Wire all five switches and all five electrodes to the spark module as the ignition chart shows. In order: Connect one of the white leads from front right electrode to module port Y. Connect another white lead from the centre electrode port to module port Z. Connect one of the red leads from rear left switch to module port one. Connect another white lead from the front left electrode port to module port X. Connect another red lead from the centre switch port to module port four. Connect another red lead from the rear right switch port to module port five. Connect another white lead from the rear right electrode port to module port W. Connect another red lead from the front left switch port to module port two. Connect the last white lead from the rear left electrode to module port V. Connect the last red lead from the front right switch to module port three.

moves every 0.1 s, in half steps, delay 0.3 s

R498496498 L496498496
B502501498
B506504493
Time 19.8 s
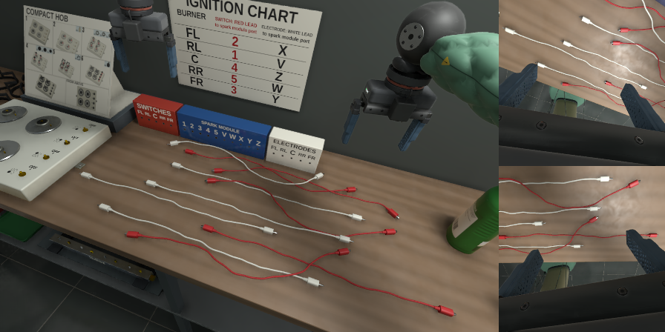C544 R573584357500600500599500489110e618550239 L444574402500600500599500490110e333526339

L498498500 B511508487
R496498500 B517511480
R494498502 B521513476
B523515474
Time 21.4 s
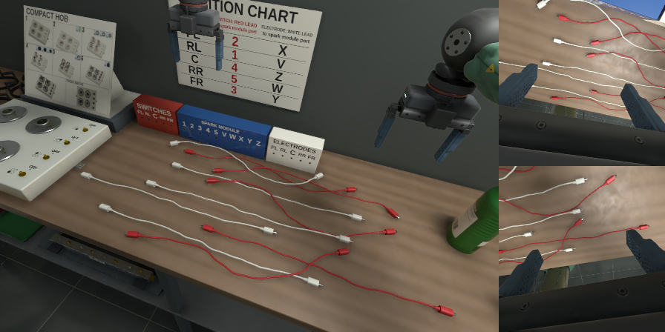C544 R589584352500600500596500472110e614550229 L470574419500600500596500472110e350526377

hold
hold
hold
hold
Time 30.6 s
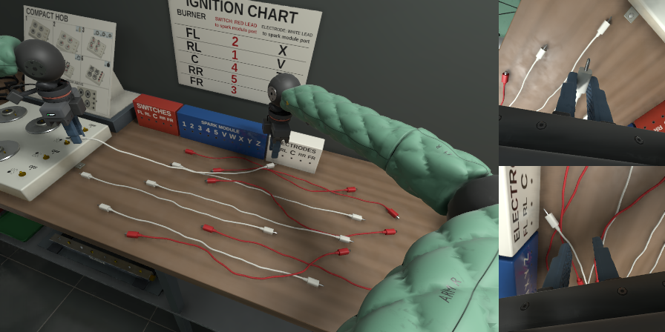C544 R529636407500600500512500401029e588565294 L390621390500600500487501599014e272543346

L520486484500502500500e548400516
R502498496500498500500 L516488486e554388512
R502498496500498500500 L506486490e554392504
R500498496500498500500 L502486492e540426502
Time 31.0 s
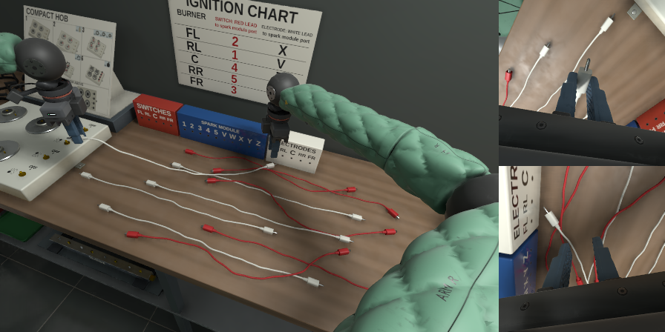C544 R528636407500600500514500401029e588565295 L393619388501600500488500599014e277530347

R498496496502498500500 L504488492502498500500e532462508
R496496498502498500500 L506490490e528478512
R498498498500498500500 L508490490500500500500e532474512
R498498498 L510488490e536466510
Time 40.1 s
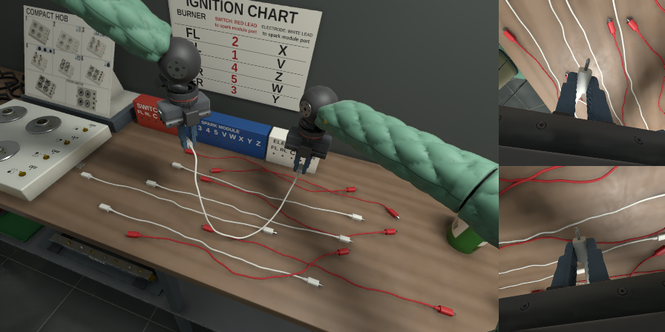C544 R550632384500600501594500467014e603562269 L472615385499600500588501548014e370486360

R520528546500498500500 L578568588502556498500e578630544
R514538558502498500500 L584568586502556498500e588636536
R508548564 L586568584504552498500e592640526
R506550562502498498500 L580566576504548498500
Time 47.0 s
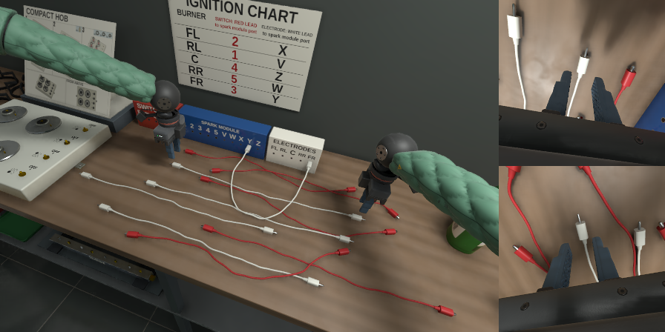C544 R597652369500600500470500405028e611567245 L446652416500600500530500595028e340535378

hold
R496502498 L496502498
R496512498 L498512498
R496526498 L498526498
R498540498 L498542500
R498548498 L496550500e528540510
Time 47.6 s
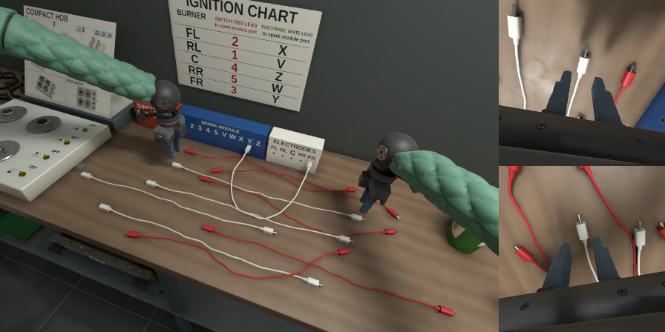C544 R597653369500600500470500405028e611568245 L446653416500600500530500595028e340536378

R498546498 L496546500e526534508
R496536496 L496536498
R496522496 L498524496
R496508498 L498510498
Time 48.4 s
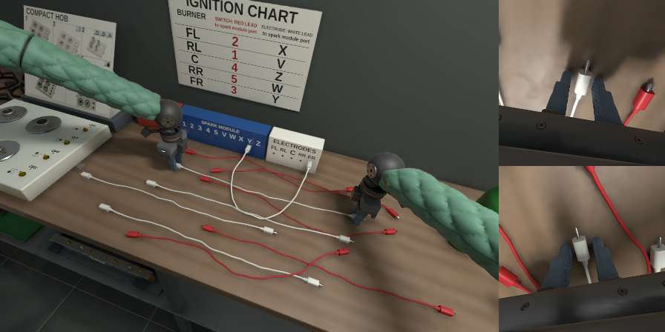C544 R596667369500600500470500405028e610573247 L446667416500600500530500595028e343544380

R498496498500500500500
hold
hold
hold
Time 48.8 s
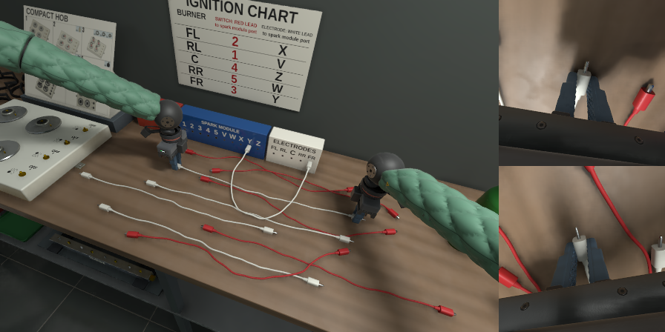C544 R596667369500600500470500405014e610573247 L446667416500600500530500595014e343544380

R496480496 L496482498500502500500
R496460496500498500500 L496460496
R496426492500496500500 L496426492500502500500e498472496
R492396488500496500500 L494398486500504500500e492456492
R488378476500490500500 L490380478500510500500e484448488
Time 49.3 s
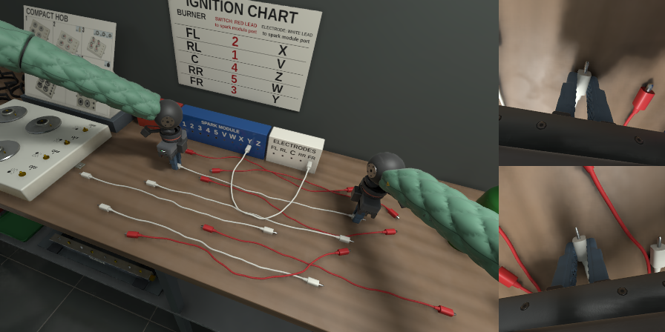C544 R596666368500600500470500405014e610573247 L446666416500600500530500595014e343543380

R482384462498482500500 L488386462500518500500e480450486
R474414440498472500500 L484416440500530500500e476462486
R464454422500462500500 L478456420500538502500e478482490
R460478412500456500500 L478480410498544502500e480494494
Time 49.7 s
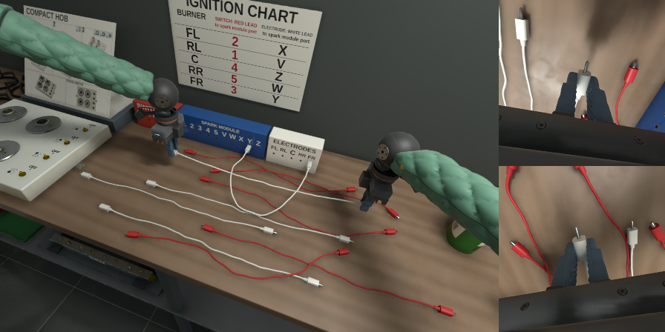C544 R595643365500600500476500403014e613564238 L445643412500600500536500593014e335528375

R456486418498454500500 L484486414498546500500e486496496
R448496454498452500500 L510498438500550500500
R442506500498448500500 L542506472500552500500
R438514558498446500500e492504588 L582514514500554500500
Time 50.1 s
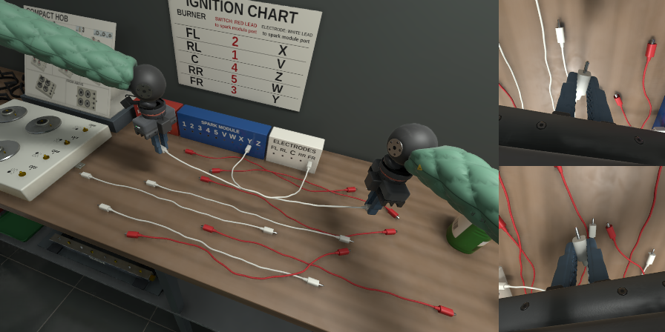C544 R587633348501600501505501400014e615562223 L441633395500600500562500578014e328523372

R436520600500448500500e481506628 L610520544500552500500e618536530
R434520618500450500500e473510642 L622522557500550500500e632542529
R434520618502452500500e465512640 L622518559502548500500e626548523
R436516612502454498500 L616516554502548498500e624558517
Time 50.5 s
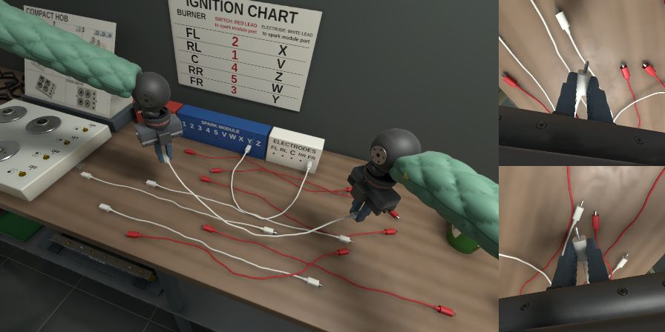C544 R575635352501600500543500410014e613563237 L454635392500600501587500549014e343528377

R436512608502454498500 L614512552502546498500e624558509
R434514614502454500500 L616514554502546498500e632568503
R440520614502456500500 L614520558502546498500e634574495
R442528614502456500500 L612528558502544498500
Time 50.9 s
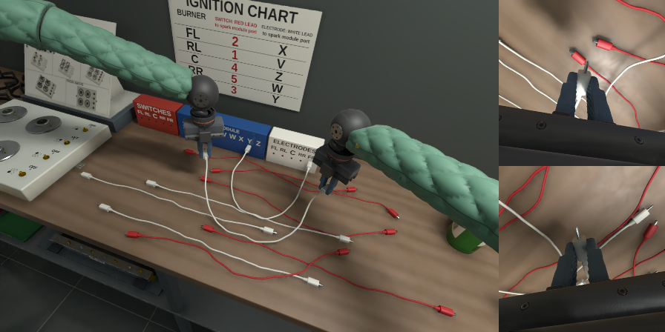C544 R562641379501600500572499431014e605564265 L481641406499600500599501513014e369537380

R450534606502460498500 L604534556504540498500
R464542582502472498500 L576542546504530498500
R480542550502484500500 L542542532502516498500
R492534524 L516534518502506498500e556554484
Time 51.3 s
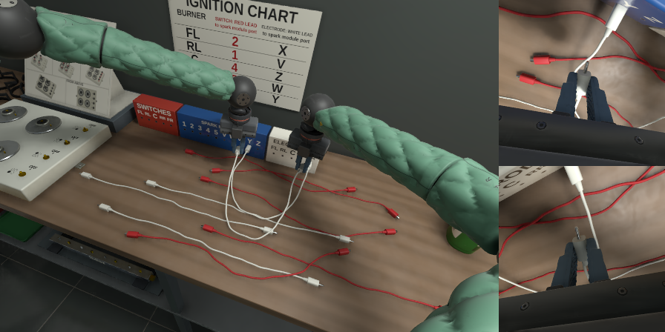C544 R551645401500600500589500455014e595567283 L503645416500600500599500484014e388546379

R498524508 L504524506
R500510500 L496510502502500500500
hold
L498498500
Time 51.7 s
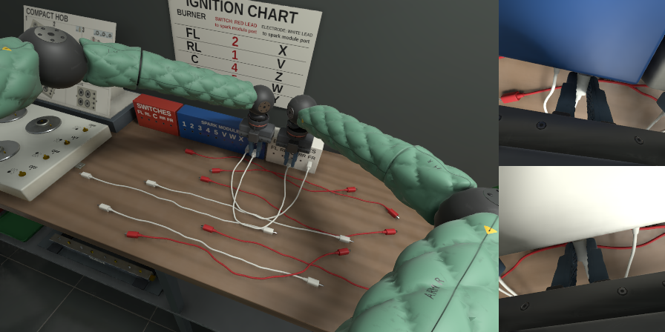C544 R546656414500600500595500469014e586573296 L515656425501600501595500469014e403558376

hold
hold
hold
R500494502 L498494502
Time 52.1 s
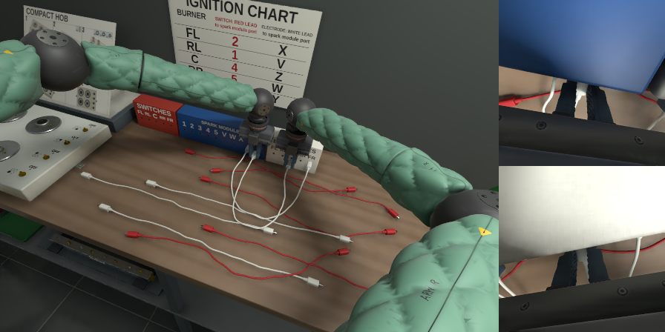C544 R546657414500600501595500469014e586573296 L515657425500600501595500469014e403559376

R502492506 L498494506
R502494508 L500494508
R502496510 L500496512
R504496516 L502496516
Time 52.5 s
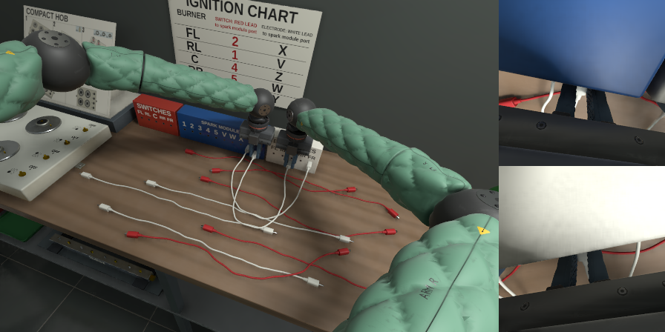C544 R546657415500600501595500469014e586573296 L515657425500600501595500469014e404559376

R504496522 L504496522
R506494526502500498500 L506494526
R508494526 L504494526
R508496524 L504494520
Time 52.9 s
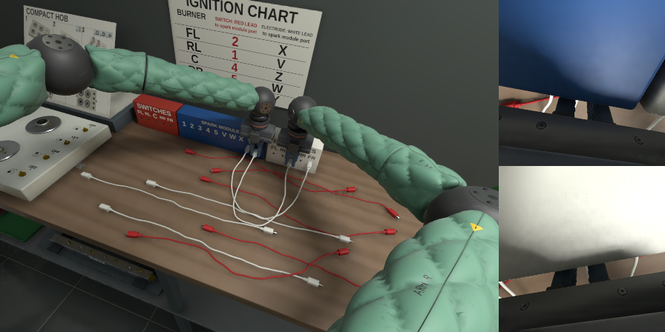C544 R547657418500600500595500469014e583574299 L517657429500600501595500469014e407561375

R504496516
R502496506 L500494508
R498496498 L496494500
R498494496 L496494498
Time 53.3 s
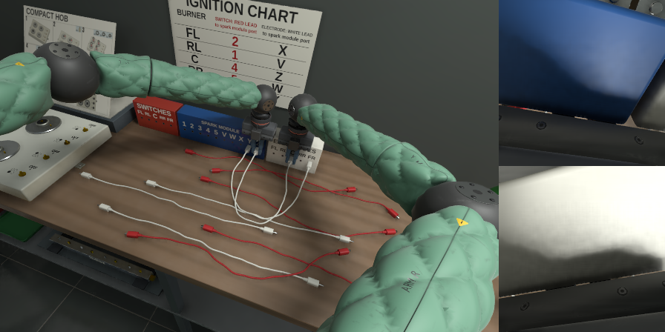C544 R548657420500600499595500469014e581574301 L517657430499600499595501468014e410564374

hold
hold
R498494500502500500510 L496494502502500498510
R498494502502500500505 L496494502502500498505
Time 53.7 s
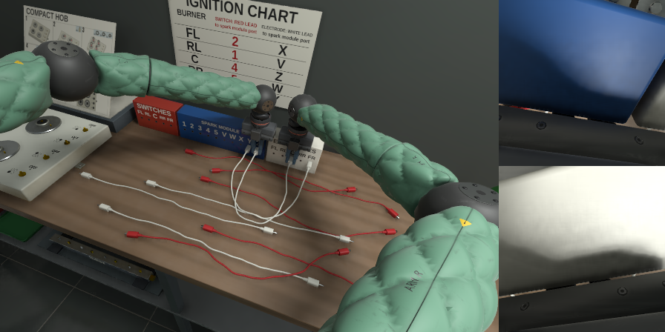C544 R548657420500600500595500469014e583574300 L517657430500600500595500469014e408563375

hold
R498494500 L498494500502498500500
R498494496 L496494496e528512488
R496490494 L496490494e530514490
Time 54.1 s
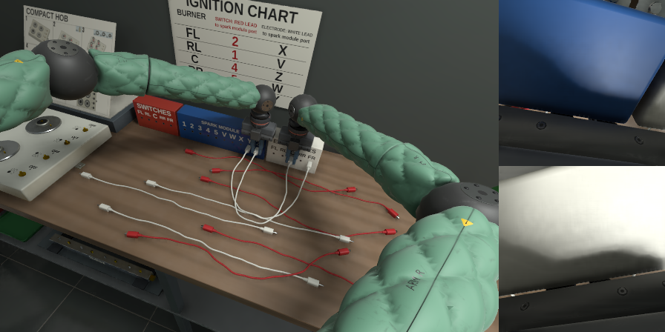C544 R548657420500600501595500469024e583574300 L517657431501600500595499468021e407562375

R496478492 L496476494
R498464490500502500500 L494466492
R514450478500508500500 L484452488500488500500
R534448460500518500509 L470448478500474500509
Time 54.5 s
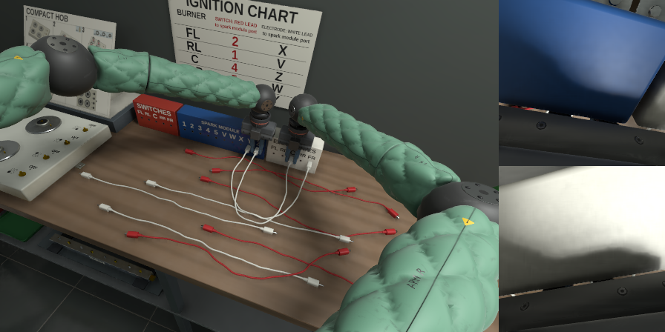C544 R548656420500600501595500469019e584573299 L517656431500600501595500469019e407560375

R564464436500532500500e534488454 L456462468500456500500e472476506
R588484418500542500500e544496436 L444484460500442500500e466482510
R600498410500546500500e546504426 L438500456498434500500e460488510
R604506406498548500500e542508424 L434506456498432500500e456490508
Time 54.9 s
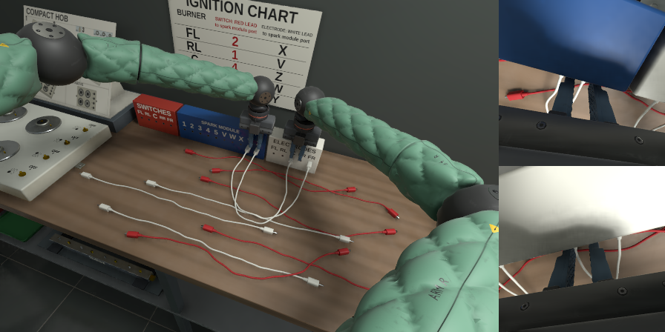C544 R552648416500600501593500462019e588570294 L514648428500600501598500478019e401554376

R598508410498548500500e536508428 L434508460498434500500e460494508
R598508410498548500500 L432510460498432500500e458494506
R602506408500548500500 L432508458498430500500e458490504
R598506408500548500500 L434506456498432500500e464494504
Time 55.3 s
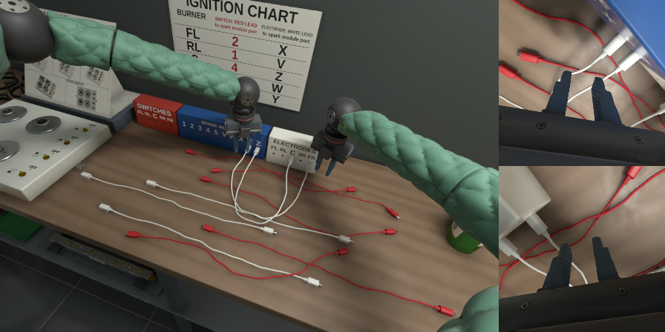C544 R576647394501600501572500431028e603567268 L500647418500600501595500531028e385544379

R600506406500548500500 L434508458500432500500e464490502
R594506412500544500500 L438508460500436500500e472494502
R586506422498540500500 L444508462498442500500e474494500
R570504436498534500500 L454504470498452500500
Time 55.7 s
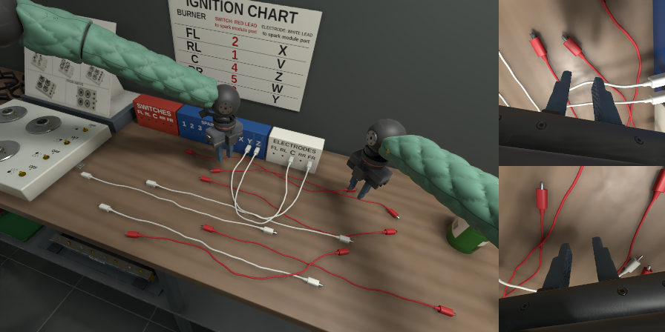C544 R596649377501600500545500411028e609567252 L487649410500600500571500570028e375539380

R544502458500522500500 L468504480498468500500
R528500474500514500500 L478502490500478500500
R510498488 L488498494500490500500
R502496494500502500500
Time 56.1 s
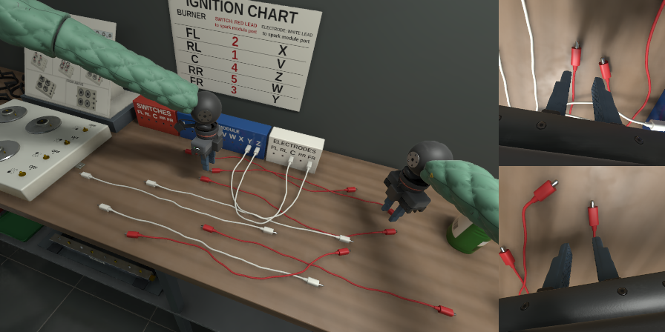C544 R615651360500600500517500401028e613567236 L476651402500600500536500593028e366534380

hold
hold
R496506498 L498506498
R496518498 L498520498
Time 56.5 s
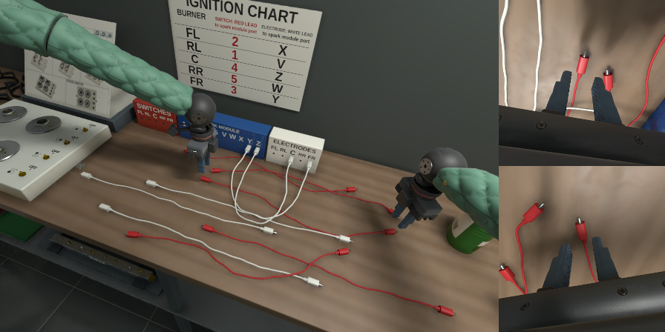C544 R619652357500600500510500401028e613567232 L474652401500600500526500596028e364533379

R496534500 L496536498
R496544500 L496546498e528538506
R496548498 L498550498
R498542498 L500542498
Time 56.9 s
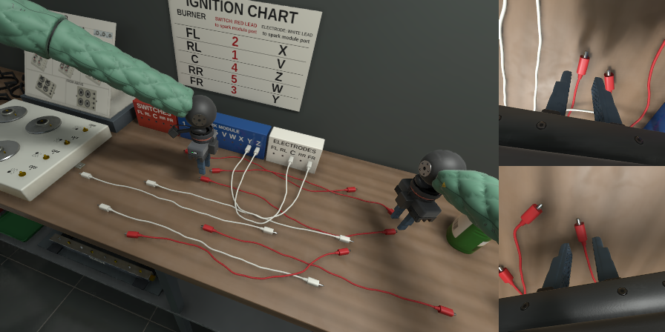C544 R619655357500600500510500401028e613569233 L474655401500600500526500596028e365536380

R498530498 L496530498
R496514498 L496516498
L496506498
hold
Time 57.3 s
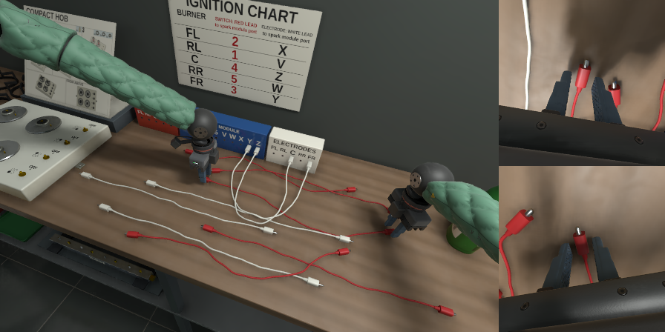C544 R619666357500600500510500401028e613571235 L474665401500600500526500596028e368541381

hold
R498496498500500500472 L498496500500500500472
hold
hold
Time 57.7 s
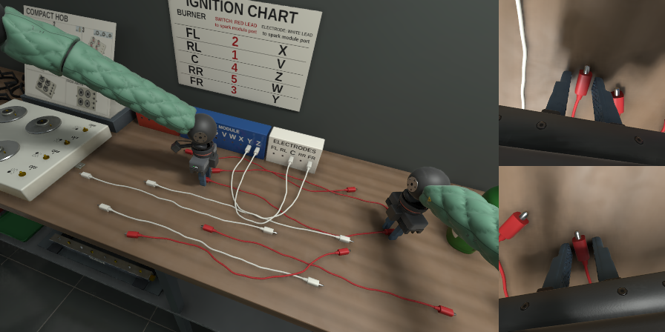C544 R619667357500600500510500401028e613572235 L474667401500600500526500596028e368542381

hold
hold
hold
hold
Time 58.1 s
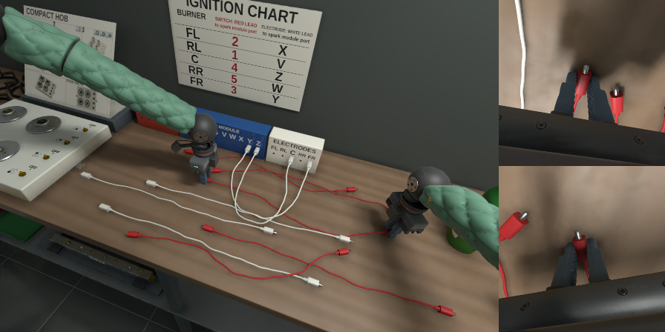C544 R619667357500600500510500401014e613572235 L474667401500600500526500596014e368542381

hold
R494480498 L494480498
R488458498 L488458498
R478422498500498500500e500480510 L478424498500502500500e484468496
R464394498500496500500e502470506 L464396498500506500500e466448492
R442382496500494500500 L442384498500510500500e442444488
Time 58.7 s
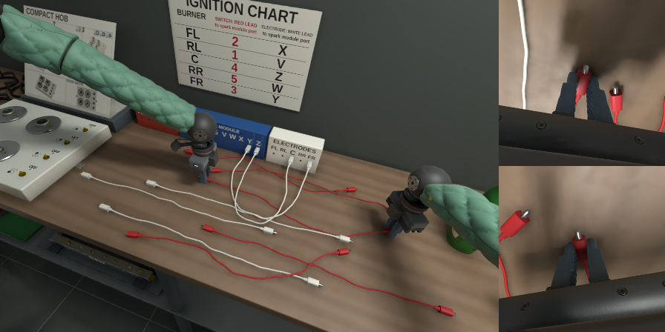C544 R618664357500600500510500401014e613571234 L473663401500600500526500596014e366540381

R416394494500490500500 L416396496500512500500e420452484
R388420498500488500500 L390422500500516500500e402468482
R372454497498486500500 L372454501498520502500e392486480
R362478499498484500500 L362478501498522502500e388502478
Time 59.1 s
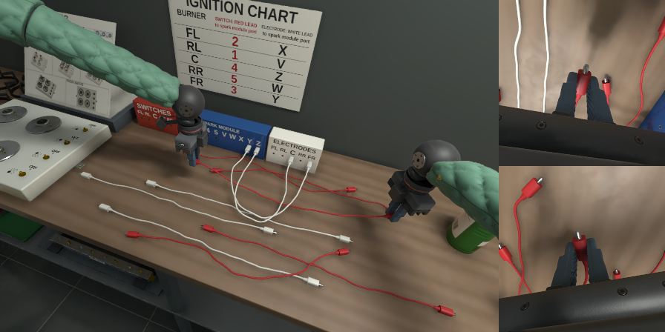C544 R606641356500600501515501401014e614564230 L461641400500600501533499594014e350525377

R358490497498484500500 L360492499500522500500e388508472
R356496495500484500500 L360494499500522500500e388508466
R358494493500484502500 L362492497500522502500e392514462
R356494493500484502500 L358492495500524502500e390516454
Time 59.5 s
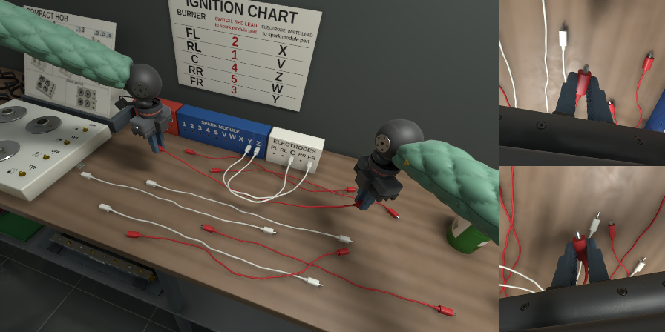C544 R577634356501600500526500404014e613562235 L432634401501600500548500588014e321522370

R356494495500484500500 L358494497500524500500e390522448
R356496503500482500500 L370496503500524500500e394552450
R360498515500482502500 L386498512500526502500e398588454
R364502535498480502500 L406504524500528502500
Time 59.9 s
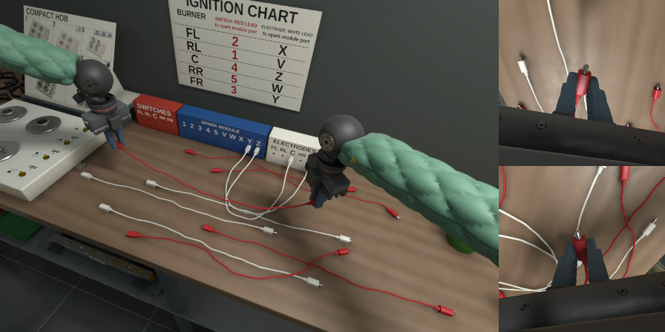C544 R546633355501600500538500408014e611563247 L401633401501600500563499578014e294524358

R370502553500478500500 L432506536500530500500
R382508572500476500500e435510634 L466506546500534500500
R392510584500474500500e423510636 L492508550502536502500
R406510592502474500500e419508626 L518508556502534502500
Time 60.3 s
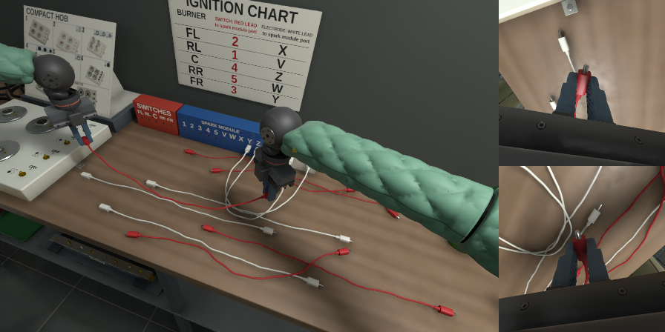C544 R516634362501600500552499414014e602564271 L381634406500600500578500563014e276537348

R412514600502474500500 L532512560502534500500
R416510604502476500500 L536510562502536500500e566510550
R414510604502476502500 L536508562502536500500e572506552
R414512604502474502500 L538512562502536500500e572514550
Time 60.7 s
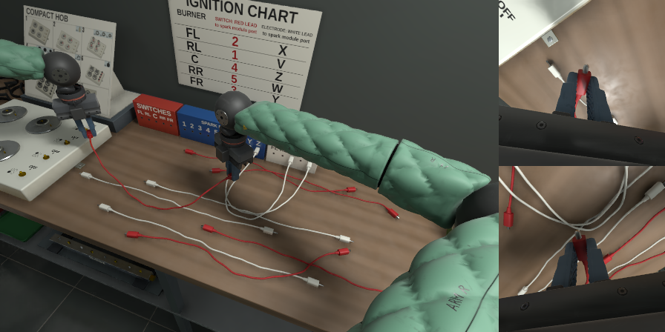C544 R493637384501600500568499426014e585566298 L382638419500600500592500540014e282539353

R418514604502474500500 L538512562502534500500e572522548
R416512608504474500500 L538512564502536500500e576526548
R418514606504476500500 L538512564502536500500e576524544
R416516608502474500500 L540514564502536500500e580530544
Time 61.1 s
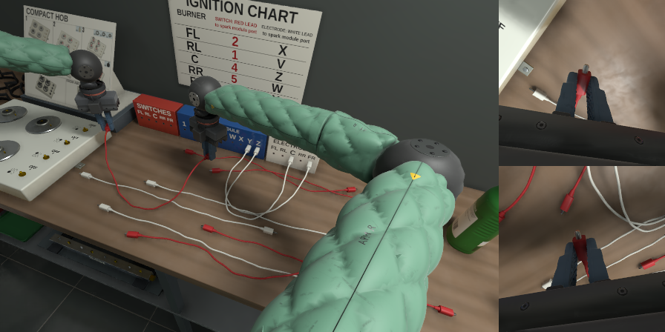C544 R473641408501600499581499441014e563568319 L390641434500600500599500513014e294540362

R420518606502476500500 L538516564502534500500e580536542
R424522602504476500500 L536522562502532500500e584542542
R434526594504478500500 L534526558502530500500e580544536
R456532570502486500500 L526532542502522500500e570546530
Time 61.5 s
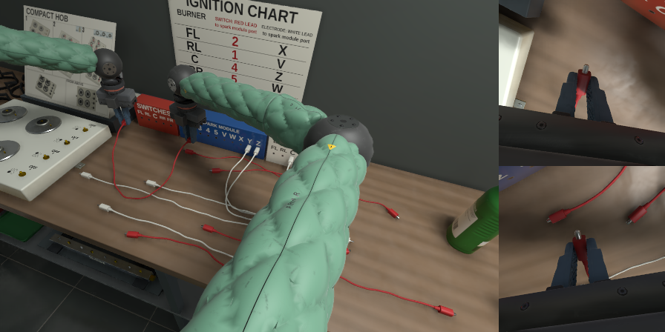C544 R455645431501600500590499457014e537571335 L398645449500600501599500486014e308544369

R476538548502490500500 L520538530502514500500e560548524
R496534526 L512534516e546546518
R506526510 L506526506e538536514
R508516500 L504512500500500500500
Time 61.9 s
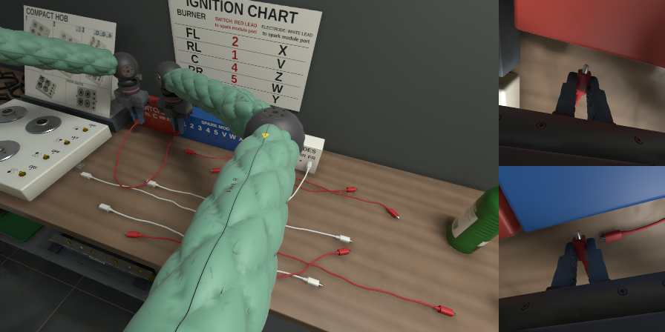C544 R443653448501600500595499468014e515576343 L404653460500600501595500469014e319550374

hold
L500496498
hold
hold
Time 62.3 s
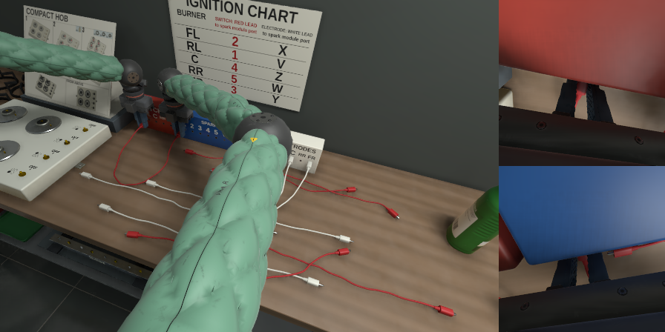C544 R443657450501600501595500469014e513578343 L404657461501600501595500469014e321552375

hold
R504496496 L504496496
R508498496 L506496496
hold
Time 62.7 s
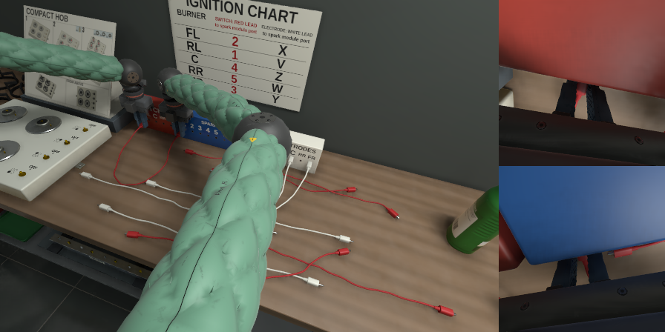C544 R443657450501600501595500469014e512578343 L404657461501600501595500469014e321553375

hold
hold
R502494500 L502494506
R504492504 L504494516
